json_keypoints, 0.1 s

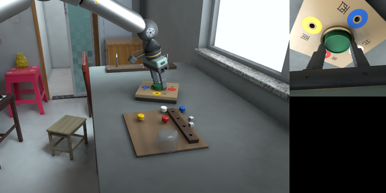R 752 93 52, 30 -1 -95, 4 100 1, 47. Base. Camera 187 -629 383, 52 76 -39, 83 -56 1
{"arm": {"points": [716.6, 93.7, 166.5, 750.9, 59.1, 51.8, 753.9, 126.5, 52.2]}, "base": [0.0, 0.0, 0.000]}

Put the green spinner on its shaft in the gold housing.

{"arm": {"points": [716.6, 93.9, 166.7, 750.7, 54.3, 51.9, 754.1, 131.7, 52.4]}}
